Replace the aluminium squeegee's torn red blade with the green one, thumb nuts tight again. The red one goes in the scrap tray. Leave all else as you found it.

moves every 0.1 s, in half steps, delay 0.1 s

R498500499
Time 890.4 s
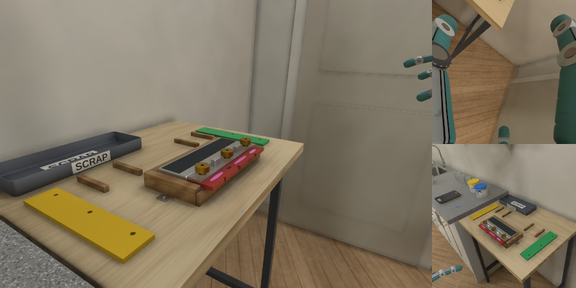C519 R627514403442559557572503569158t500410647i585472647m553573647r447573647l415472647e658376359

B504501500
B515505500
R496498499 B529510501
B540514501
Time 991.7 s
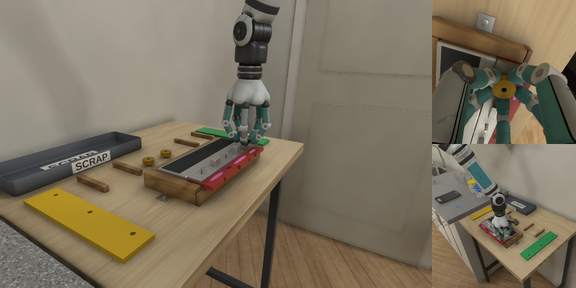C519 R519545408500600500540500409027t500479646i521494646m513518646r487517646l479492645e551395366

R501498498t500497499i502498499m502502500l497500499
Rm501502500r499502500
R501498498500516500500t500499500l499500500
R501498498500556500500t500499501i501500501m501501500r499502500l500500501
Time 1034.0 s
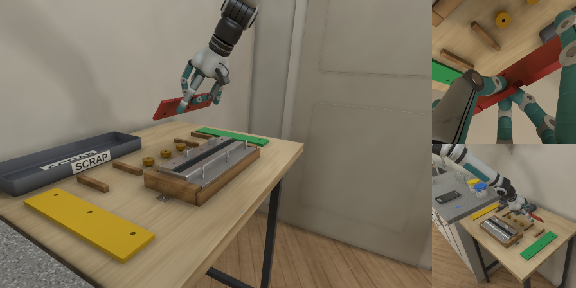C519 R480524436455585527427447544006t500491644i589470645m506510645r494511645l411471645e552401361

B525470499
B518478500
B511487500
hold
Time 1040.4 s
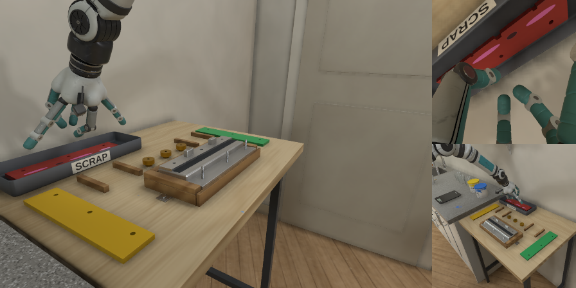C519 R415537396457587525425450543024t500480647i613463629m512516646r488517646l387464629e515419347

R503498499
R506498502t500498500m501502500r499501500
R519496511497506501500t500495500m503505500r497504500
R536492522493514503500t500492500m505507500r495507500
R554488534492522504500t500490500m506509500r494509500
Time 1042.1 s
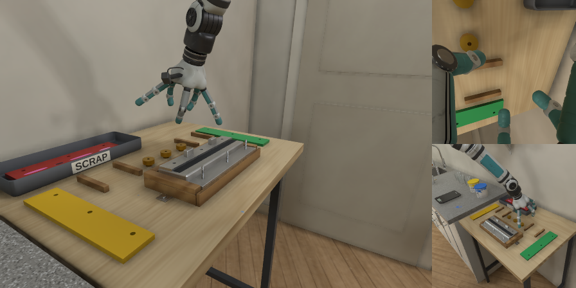C519 R479535437475594524500475597080t500452647i613463629m528539646r472539646l387464629e541402369

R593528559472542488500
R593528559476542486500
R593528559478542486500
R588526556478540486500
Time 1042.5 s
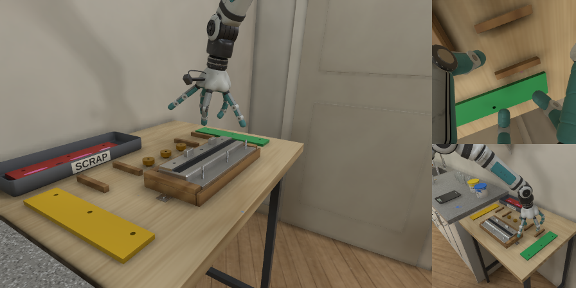C519 R499542450489599510530493595080t500452647i613463629m528539646r472539646l387464629e547412380

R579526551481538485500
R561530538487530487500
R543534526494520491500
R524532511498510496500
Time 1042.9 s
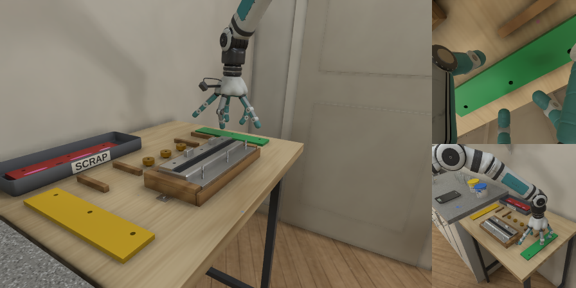C519 R512548458499600501550500587080t500452647i613463629m528539646r472539646l387464629e551422386

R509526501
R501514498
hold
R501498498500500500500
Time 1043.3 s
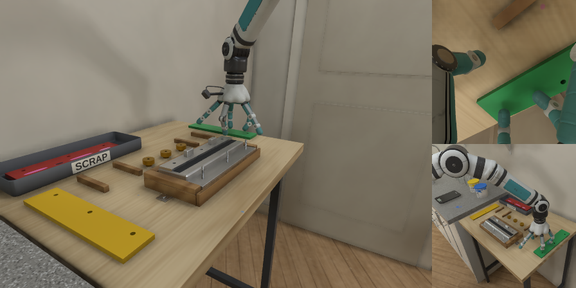C519 R514553460500600500552500585080t500452647i613463629m528539646r472539646l387464629e552428388

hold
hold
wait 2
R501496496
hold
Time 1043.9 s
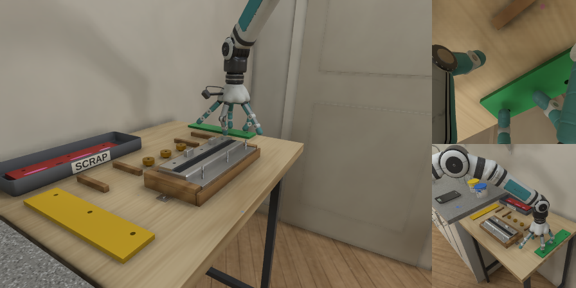C519 R514553460500600500552500585080t500452647i613463629m528539646r472539646l387464629e552428388

hold
hold
R500482500
R497468508
R487470527
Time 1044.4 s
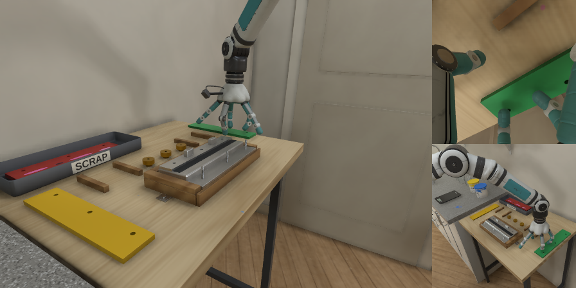C519 R514552460500600500552500585080t500452647i613463629m528539646r472539646l387464629e552427388

R478480548
R478490548
R483496539500502500500
R485496533
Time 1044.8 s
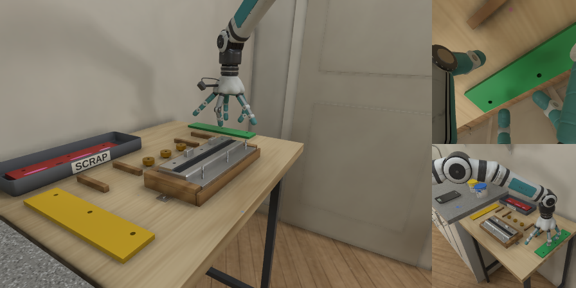C519 R509547469500600500552500585080t500452647i613463629m528539646r472539646l387464629e551440389

R486496532
R489500524
R495504511e506594487
Re504546491
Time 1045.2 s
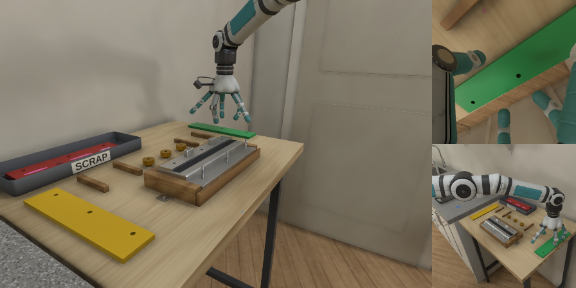C519 R507547475500600499553500585080t500452647i613463629m528539646r472539646l387464629e552457388

hold
hold
R502498497
hold
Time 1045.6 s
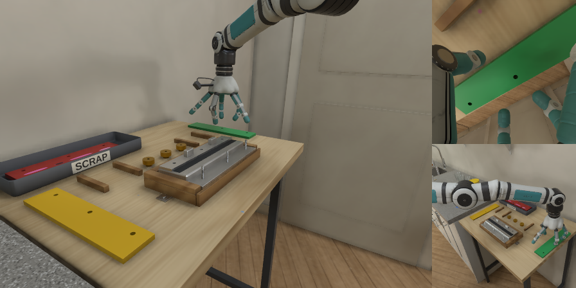C519 R506548476500600500553500585080t500452647i613463629m528539646r472539646l387464629e552462388

hold
R502496494e498468503
R501496491 B500497500
R502494487 B501495500
